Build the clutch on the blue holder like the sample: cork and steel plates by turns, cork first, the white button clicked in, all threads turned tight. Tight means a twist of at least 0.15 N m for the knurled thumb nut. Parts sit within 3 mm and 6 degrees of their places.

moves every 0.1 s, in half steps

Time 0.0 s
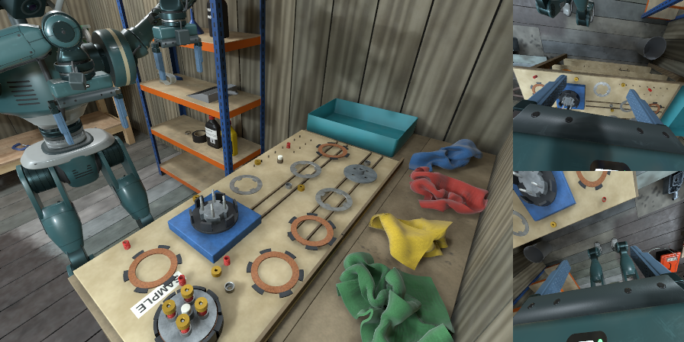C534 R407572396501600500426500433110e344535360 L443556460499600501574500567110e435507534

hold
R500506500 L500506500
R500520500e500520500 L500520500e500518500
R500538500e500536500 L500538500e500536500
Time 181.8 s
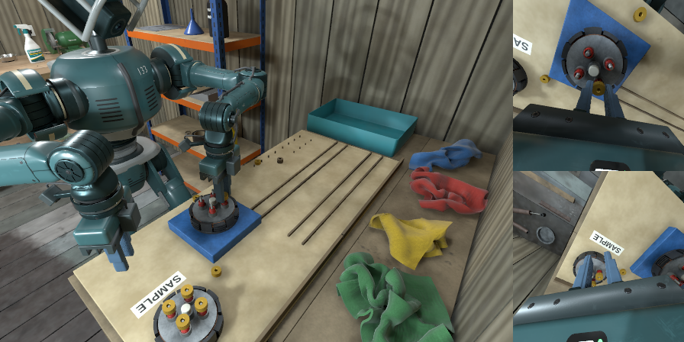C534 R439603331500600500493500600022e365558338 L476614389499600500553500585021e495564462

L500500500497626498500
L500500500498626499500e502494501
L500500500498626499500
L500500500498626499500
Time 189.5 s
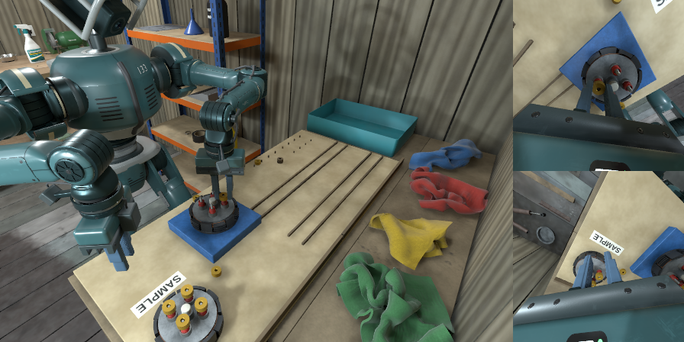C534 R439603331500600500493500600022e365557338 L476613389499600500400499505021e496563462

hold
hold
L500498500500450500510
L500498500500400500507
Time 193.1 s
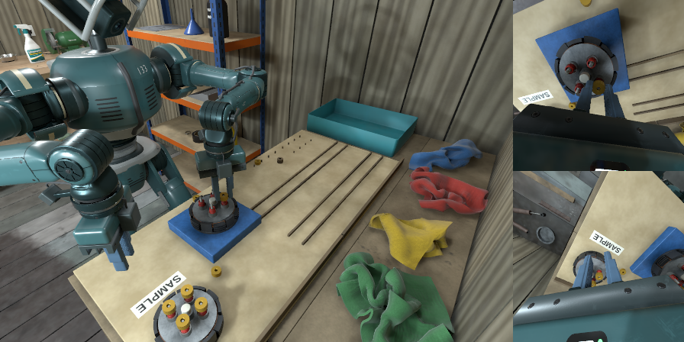C534 R439603331500600500493500600022e365558338 L476613389499600499597501522022e496563462

L499500502499626497500
L500500500499626497500e500496500
L500500500499626497500
L500500500499626497500
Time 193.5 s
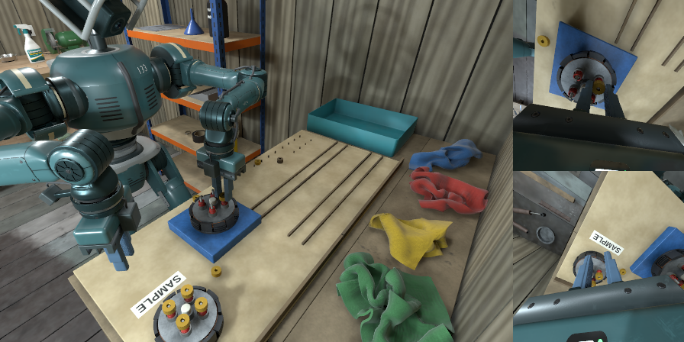C534 R439603331500600500493500600022e365558338 L476613389499600500578501438022e496563462

L500500500498626496500
L500500500498626496500e502494504
L500500500497626498500
L500500500497626498500
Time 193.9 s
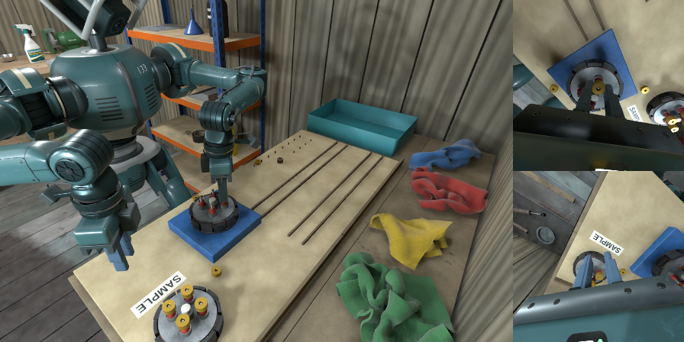C534 R439603331500600500493500600022e365558338 L476613389499600500512500401022e495563462

L500500500497626498500
L500500500497626498500e504496505
L500500500498626499500
L500500500498626499500
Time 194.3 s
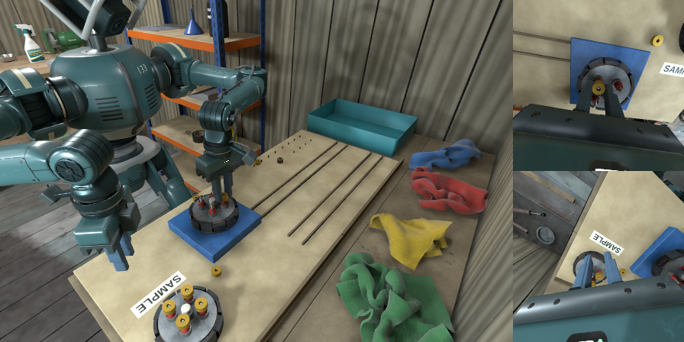C534 R439603331500600500493500600022e365558338 L476613389500600500430500429022e496563462

L500500500498626499500
L500500500498618499500e502496501
L500500500498576499500
L500500500498530499500
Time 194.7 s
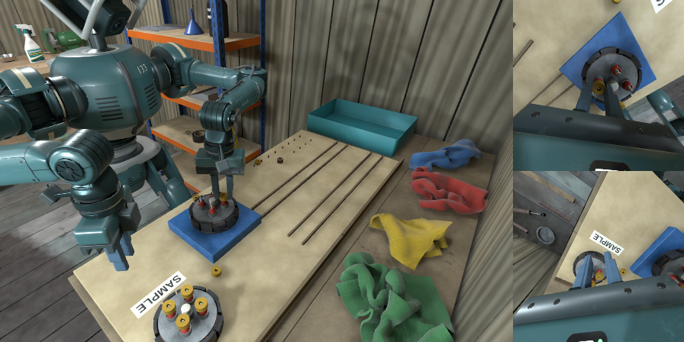C534 R439603331500600500493500600022e365558338 L476613389499600500400499508022e496563462

hold
hold
hold
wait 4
L500502500500500500510
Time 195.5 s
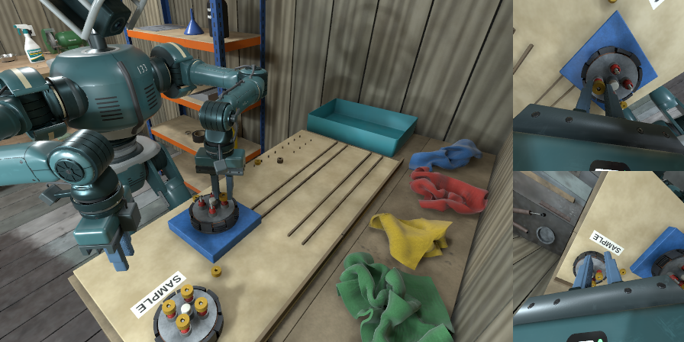C534 R439603331500600500493500600022e365558338 L476613389499600499401499510022e496563462

L500502500500500500506
hold
hold
L500498500500474500500
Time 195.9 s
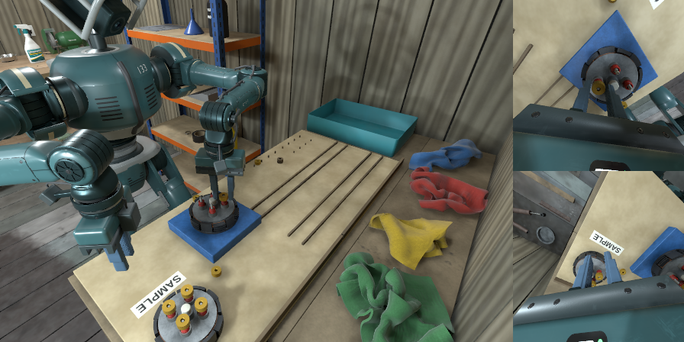C534 R439603331500600500493500600022e365558338 L476614389499600499400499509028e496563462

L500498500500426500500
L500500500502390501500
L500502500502376501500e499498497
L500500500501374503500
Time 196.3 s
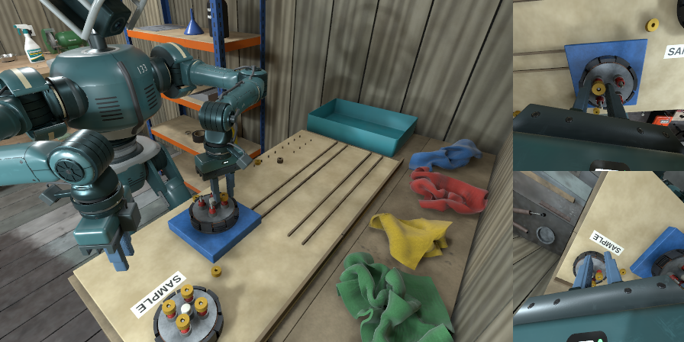C534 R439603331500600500493500600022e365558338 L476614389500600500422499438028e496563462

L500498500501374503500
L500500500501374503500
L500500500502374501500e500498500
L500500500502374501500
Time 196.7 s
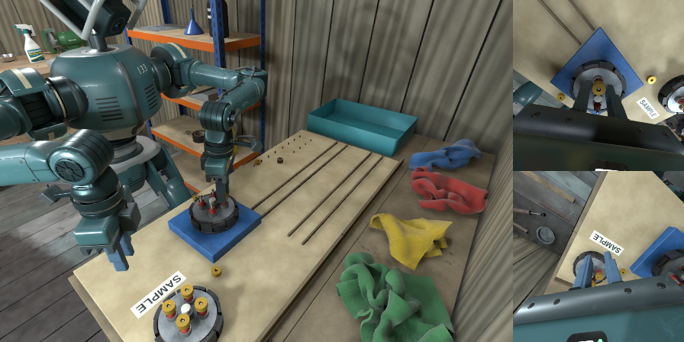C534 R439603331500600500493500600022e365558338 L476613389499600499500499400028e496564462

L500500500502374501500
L500500500501374503500e499500497
L498500499501376503500
L500500500501402503472
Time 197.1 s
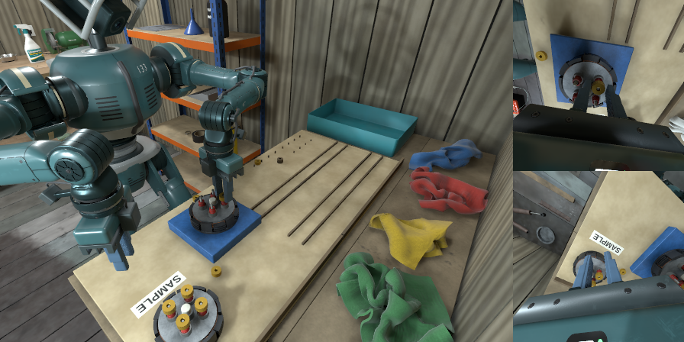C534 R439603331500600500493500600022e365557338 L476613389499600499570500429028e496564462

L500502500502448501500
L500500500500484500500
hold
L500500500500524500500
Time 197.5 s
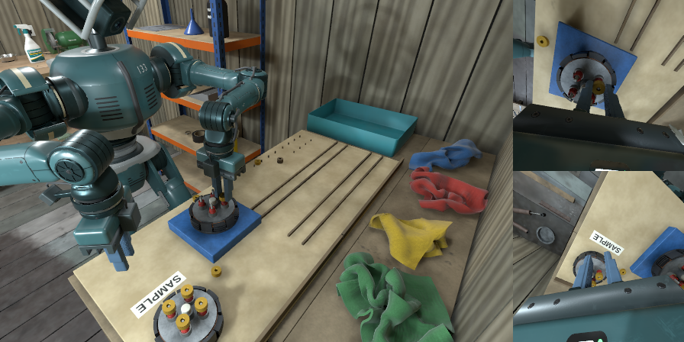C534 R439603331500600500493500600022e365558338 L476613389499600499584500446021e496564462

L500500500499564497500
L500500500499596497500e502492501
L500500500499606497500
L500500500498608499500
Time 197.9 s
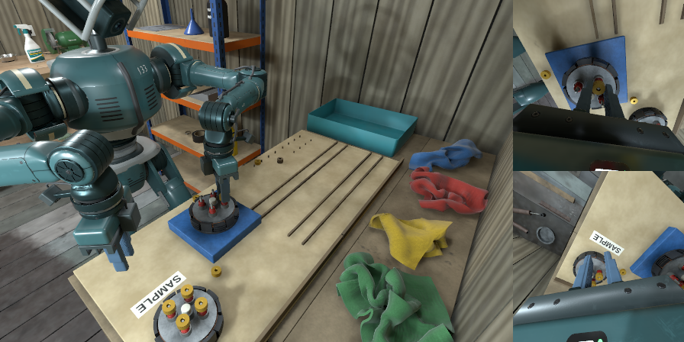C534 R439603331500600500493500600022e365558338 L476613389499600500533500406021e495563462

L500500500498608499500
L500500500497608498500
L500500500497608498500e504492505
L500500500498608499500
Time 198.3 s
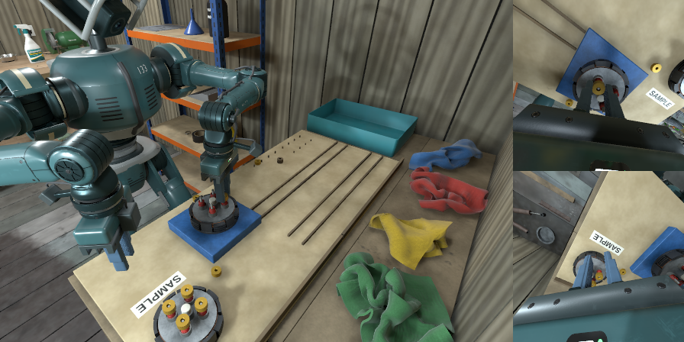C534 R439603331500600500493500600022e365558338 L476613389499600500458500409021e495563462

L500500500498608499500
L500500500498608499500
L500500500498608499500
L500500500498608499500
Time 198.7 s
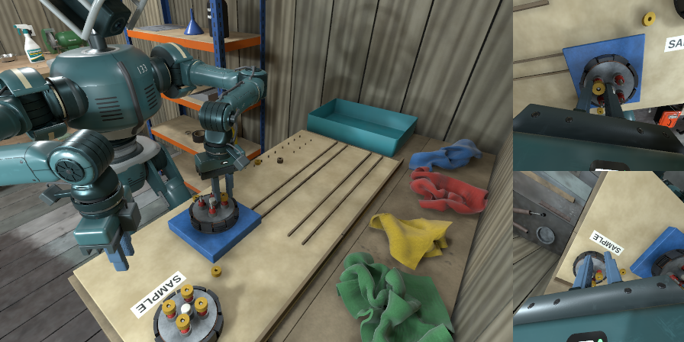C534 R439603331500600500493500600022e365558338 L476613389499600500407499464021e496564462

L500500500498608499500e502494501
L500500500498586499500
L500500500498546499500
hold
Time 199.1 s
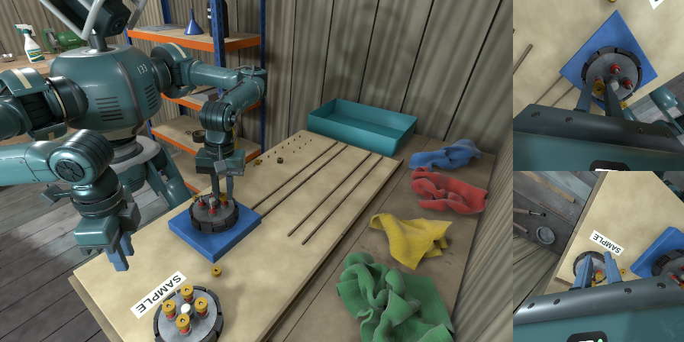C534 R439603331500600500493500600022e365558338 L476613389499600500401499511021e496563462

hold
L500500500499500497510
L500500500499500497507
hold
